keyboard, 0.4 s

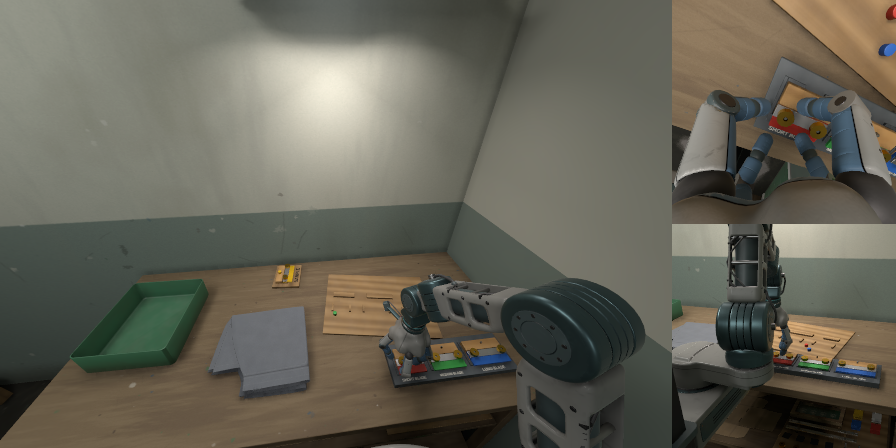R 204 700 369, 0 100 0, 97 0 -24, 50, tips 0 -35 157, 35 0 157, 0 34 157, -35 0 157. Base. Camera 770, 0 52 85, 100 0 0

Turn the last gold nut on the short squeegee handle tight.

> q27 x10 thumb 0 6 0 index -6 0 0 middle 0 -7 0 ring 6 0 0
